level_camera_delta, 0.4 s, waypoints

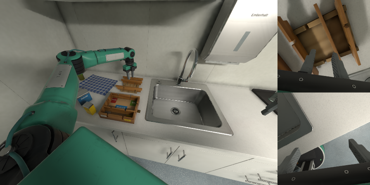R 610 341 212, 0 100 0, 87 0 -49, 110. L -73 454 697, 0 100 0, 72 0 69, 36. Base. Camera 558, 0 68 74, 100 0 0

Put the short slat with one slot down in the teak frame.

R500500500 L515514565501439500500 B500500500
